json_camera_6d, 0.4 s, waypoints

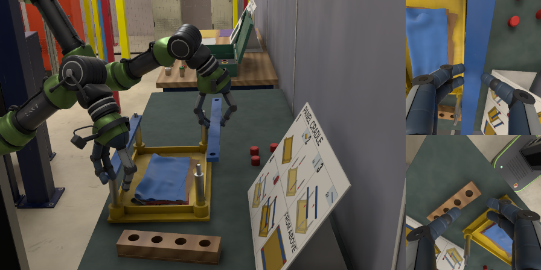R -186 96 994, 4 92 40, -73 -25 63, 41, tips 0 -30 145, 12 29 147, -12 29 146. L 34 -36 1273, 5 91 41, 100 -2 -6, 24, tips 0 20 144, 12 -21 146, -12 -21 146. Base. Camera 668, -4 -91 -40
{"right": {"position": [-0.186, 0.096, 0.994], "rotation": [-0.680, 0.316, -0.662, -0.732, -0.249, 0.634], "gripper": 0.041, "thumb": [0.000, -0.030, 0.145], "index": [0.012, 0.029, 0.147], "middle": [-0.012, 0.029, 0.146]}, "left": {"position": [0.034, -0.036, 1.273], "rotation": [0.050, -0.408, 0.912, 0.998, -0.021, -0.064], "gripper": 0.024, "thumb": [0.000, 0.020, 0.144], "index": [0.012, -0.021, 0.146], "middle": [-0.012, -0.021, 0.146]}, "base": [0.000, 0.000, 0.000]}

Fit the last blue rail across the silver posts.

{"right": {"position": [-0.186, 0.096, 0.994], "rotation": [-0.669, 0.323, -0.670, -0.743, -0.245, 0.623], "gripper": 0.041, "thumb": [0.000, -0.029, 0.146], "index": [0.012, 0.029, 0.147], "middle": [-0.012, 0.029, 0.146]}, "left": {"position": [0.004, -0.035, 1.273], "rotation": [0.048, -0.409, 0.911, 0.998, -0.019, -0.062], "gripper": 0.010, "thumb": [0.000, 0.001, 0.135], "index": [0.012, -0.004, 0.140], "middle": [-0.012, -0.006, 0.141]}, "base": [-0.001, 0.001, 0.000]}
